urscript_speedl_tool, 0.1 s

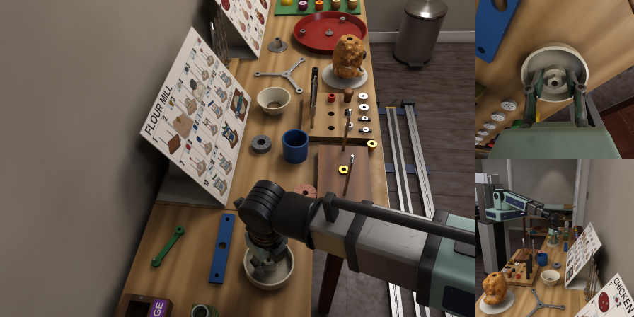R -13 756 335, 0 100 0, 81 0 58, 41. Camera 779, -8 76 64, 99 11 0

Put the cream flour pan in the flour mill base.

speedl(in_tool([-0.001, 0.001, -0.021, 0.00, 0.00, 0.00]), a=5)
rq_move(166)
